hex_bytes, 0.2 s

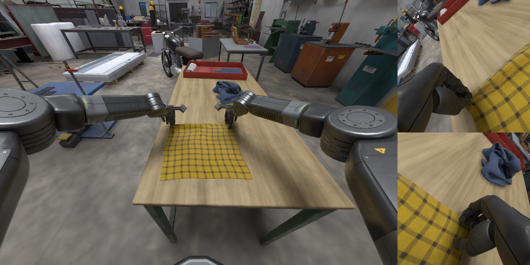R 163 454 569, 0 100 1, -5 -1 100, 31, tips 15 24 125, 21 69 126, 4 70 126, -13 70 122, -28 72 109. L -137 427 550, 2 99 13, -6 13 -99, 0, tips 13 -41 124, 21 -48 125, 5 -48 125, -12 -47 122, -28 -49 109. Base. Camera 1270, 0 67 74, 100 0 0

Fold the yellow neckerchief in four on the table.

8017FB80B800800800AE27FA8037F18008008008008008008008008008008008008008047FC800800800FF3800800800800800800800800800800800800800800800800800800
